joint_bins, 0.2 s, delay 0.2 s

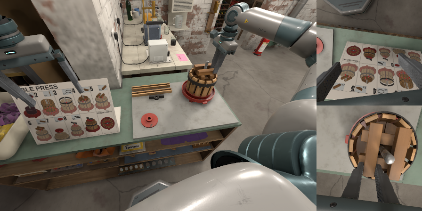R joints 113 77 -106 94 -85 96 -57, 523 -588 219, 0 0 -100, 96 -28 0, 26. L joints 112 35 -88 111 -68 97 -103, 520 143 334, 0 0 -100, 0 100 0, 128. Torso joints 669. Base. Camera 124 -36 610, 58 -28 -76, -44 -90 0

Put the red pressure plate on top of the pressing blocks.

130 127 129 127 129 131 128 75 128 128 128 128 128 128 128 255 128 128 128 128
